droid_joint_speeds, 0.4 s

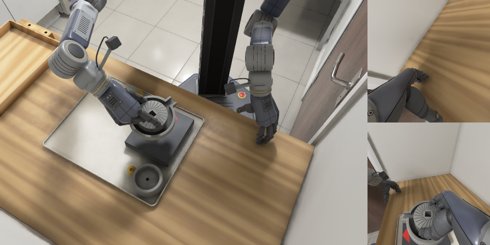R joints 57 67 -67 67 105 -78 -15, 541 -252 161, -29 51 -81, 87 49 0, 44, tips 14 9 125, 15 90 128, 6 45 63, -10 43 56, -22 42 51. L joints -48 32 30 86 -32 -93 45, 505 44 28, -14 -17 -98, -83 -52 21, 96, tips 15 11 123, 21 -104 125, 4 -107 125, -13 -105 122, -28 -103 103. Torso joints 643. Base. Camera 965 -160 834, -50 0 -87, -1 100 1

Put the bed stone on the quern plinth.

[-0.39, 0.12, 0.03, -0.57, 0.18, -0.39, -0.63, 0.71, 0.000, 0.000, 0.000, 0.000, 0.000, 0.000, 0.000, 0.000, 0.000, 0.000, 0.000, 0.000, 0.000, 0.000, 0.000, 0.00, 0.00, 0.00, 0.00, 0.00, 0.00, 0.00, 0.00, 0.000, 0.000, 0.000, 0.000, 0.000, 0.000, 0.002, 0.007, 0.001, 0.000, 0.000, 0.000, 0.000, 0.000, 0.000, 0.000, 0.000, 0.000, 0.000]
